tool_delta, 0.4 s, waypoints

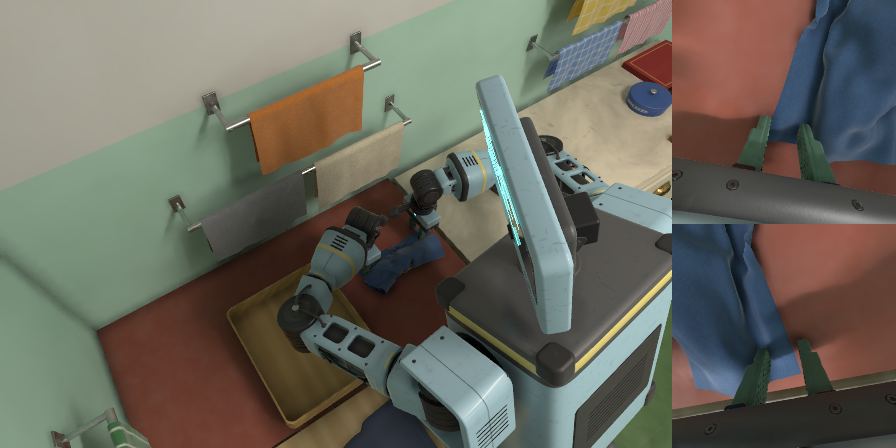R 205 1202 775, -1 100 0, -53 0 85, 31. L 37 1202 664, 0 100 0, 54 0 -84, 30. Base. Camera 1220, -3 83 55, 100 3 0

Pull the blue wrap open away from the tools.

R501499502500500500500 L501501502 B500500500
